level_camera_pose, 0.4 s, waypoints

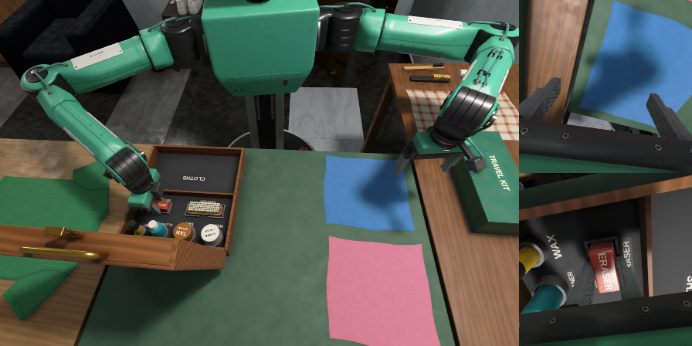R -358 737 388, 0 100 0, 10 0 99, 28. L 384 615 409, 0 100 1, -100 0 -3, 110. Base. Camera 767, -5 83 56, 100 6 0
R411684347500600500510500599028 L596654352500600501400500497110 B500500500

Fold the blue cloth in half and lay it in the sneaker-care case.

R411683347500600500510500599042 L596653352499600501400499498110
